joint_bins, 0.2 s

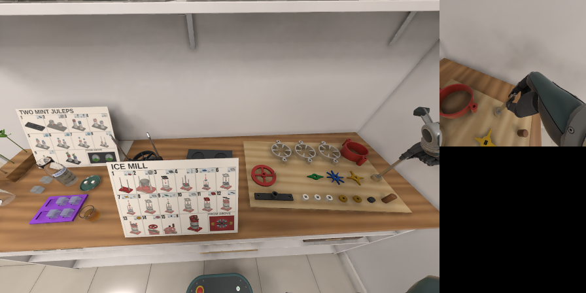R joints 107 79 -123 53 67 -55 87, 470 -775 176, 26 -3 -97, -9 -100 0, 0, tips 15 36 124, 17 56 126, 7 44 64, -10 41 57, -22 40 52. Torso joints 708. Base. Head -3 46. Camera 133 -11 631, 69 -3 -72, -5 -100 0

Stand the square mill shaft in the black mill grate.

133 130 131 130 125 122 125 0 128 128 128 128 128 128 128 129 127 128 128 128 128 128 128 128 128 128 128 128 128
